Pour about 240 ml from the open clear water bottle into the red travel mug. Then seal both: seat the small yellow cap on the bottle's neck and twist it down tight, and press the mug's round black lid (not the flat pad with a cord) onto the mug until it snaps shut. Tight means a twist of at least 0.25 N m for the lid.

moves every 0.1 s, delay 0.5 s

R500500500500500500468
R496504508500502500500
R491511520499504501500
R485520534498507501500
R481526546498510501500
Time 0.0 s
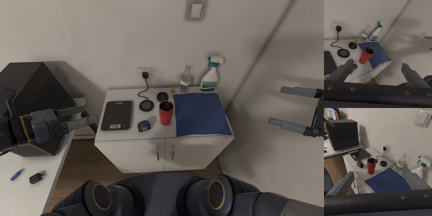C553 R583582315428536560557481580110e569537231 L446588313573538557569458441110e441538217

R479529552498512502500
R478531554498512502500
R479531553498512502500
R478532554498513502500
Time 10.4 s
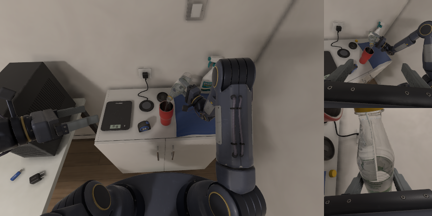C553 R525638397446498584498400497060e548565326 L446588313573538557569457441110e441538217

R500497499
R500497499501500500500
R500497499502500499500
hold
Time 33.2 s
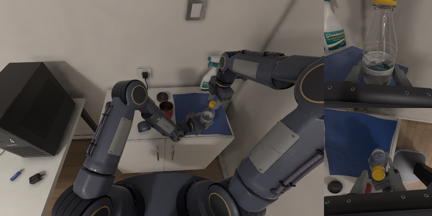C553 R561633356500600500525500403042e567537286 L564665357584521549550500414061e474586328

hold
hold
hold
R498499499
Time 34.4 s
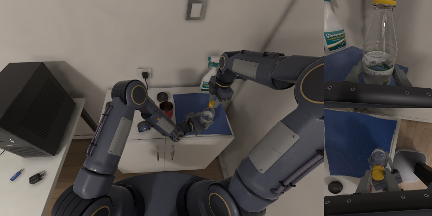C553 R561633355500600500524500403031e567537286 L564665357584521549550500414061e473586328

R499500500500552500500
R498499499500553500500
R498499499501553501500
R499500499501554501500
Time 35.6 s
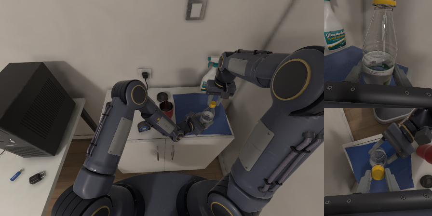C553 R561633356501600500403501523031e556536287 L564665357584522549551499414061e473586328

R498499500502553500500
R498499500502553500500
R499500500502553501500
R499500500502552501500
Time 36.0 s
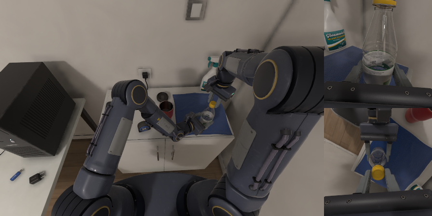C553 R561633355501600499448501585031e549536288 L564665357584521549550500414061e474586328

R500499499501551500500
R499499499501547499500
R499499499501542500500
R499499499500533500500e480510507
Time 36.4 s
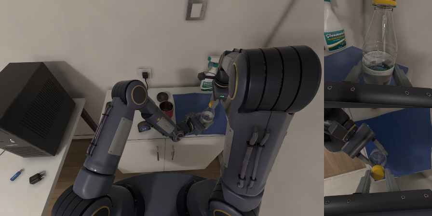C553 R561633355500600499525501597031e539537290 L564665357584521549550500414061e474586328

R500499500500525500500
R499499500500513500500
hold
R500499499500502500500
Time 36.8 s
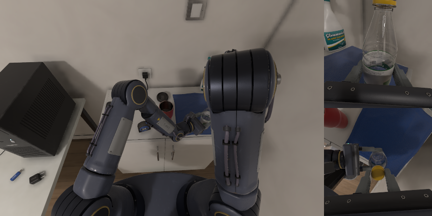C553 R561634355500600500583500555031e529540293 L564665356585521549550500414061e474586328

hold
R499499499500502500520 L499499500501499500517
hold
hold
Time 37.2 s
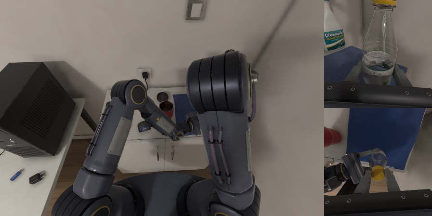C553 R561633356500600500596500529031e523543294 L564665356585521548549499413061e473586328

hold
hold
hold
R500497498 L498498498
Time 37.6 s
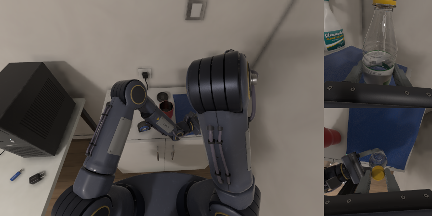C553 R561633356500600500596500529031e523543295 L564665356585521548549499413061e473586328

R500485498 L488493492
R497474501501499500540 L476486485
R485478513505495499540 L468479481
R473490527509490499540 L465473480
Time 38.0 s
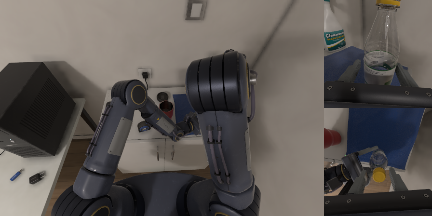C553 R561633356500600500596500528051e523543295 L564665357585521549550500413078e473586328

R462503537511486499540 L467462481
R457511542513484501540 L472452484
R453515544514483503540 L473444487500499499500
R453515544514483505527 L470444491500498499500
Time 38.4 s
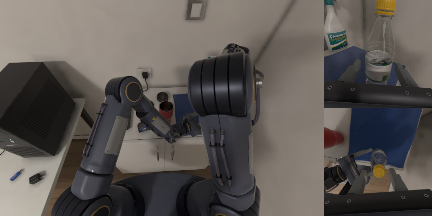C553 R560626357500600502596500529051e523541292 L557661352585521549550500413078e470582327

R452515544513482508500 L458453497500497500500
R453515543512482510500 L446465503500495500500
R452517543511482511500 L439476507500493500500
R453519540509483512500 L436485509500492500500
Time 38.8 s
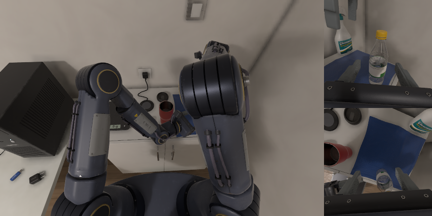C553 R544629374498598518587493548086e520543293 L544643345584521549550500414078e458566321

R458527535507484513500e512529539 L435488511501492500500
R465537530505485513500 L435489511501492500500
R474546522503487511500 L434490511500492500500
R483548514502490508500 L436490511500492500500
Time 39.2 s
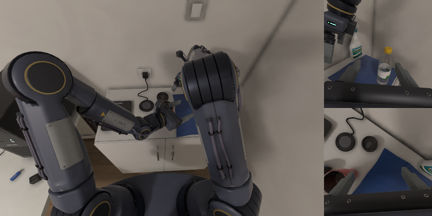C553 R523636393480593532573492568106e522548302 L524625345581521555556499417078e439548305

R489541508502493506500 L434489511500492500500
R493528504501496505500 L435489510500492500500
R497514502 L435489510500492500500
R500504500 L441490509500493500500
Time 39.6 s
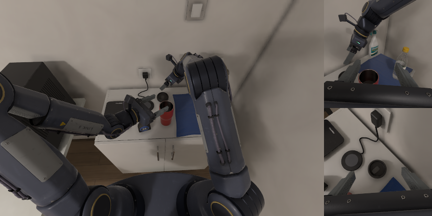C553 R506649408457584532556497583106e527560318 L496620350574521564566500424078e422542289

L454492507500494500500
L468495505500496500500
L483497503
hold
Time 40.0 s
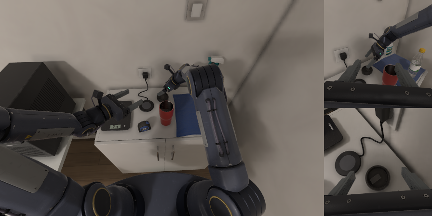C553 R502665411448580529548500588106e532573329 L467616355566521572574500433078e415539273

hold
hold
L501499499
hold
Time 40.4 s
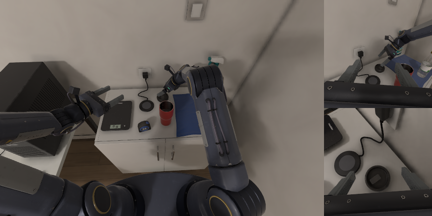C553 R502665412447580529548500588106e532574329 L449613358561521577579499438078e414538266

R502500499 L502499499
hold
hold
L501499499
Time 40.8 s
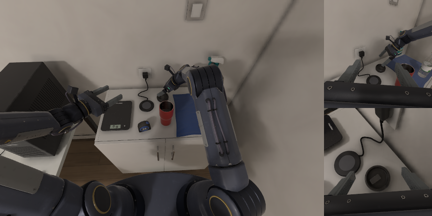C553 R502665412447580529548500587106e532574329 L449613358560521577579499438078e413538266

hold
R500501499
R498513497500499500500
R496526495500498500500
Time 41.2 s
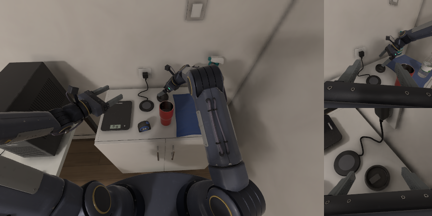C553 R502666412447580529548500587106e532574330 L449613358560521577579499438078e413538266

R498532496500498500500
R500530498
R500523499
R500515499
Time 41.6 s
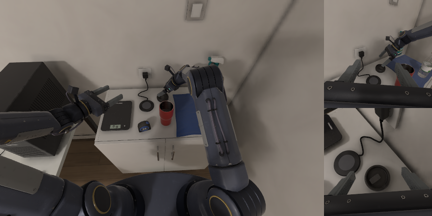C553 R502666412447580529548500588106e532574330 L449613358560521577579499438078e413538266

R500508498
R501502499e498504501
Re497502500
R501499499501500500460
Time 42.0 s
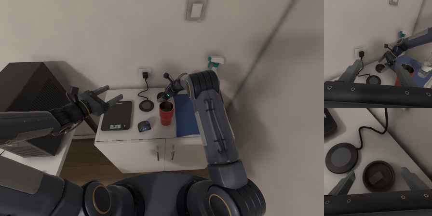C553 R501680410447580528546500589106e533582333 L449613358560521577579499438078e413538266

R500499499501500501460
R500499499500500501460
R501499500500500500460
R501499499500500500460
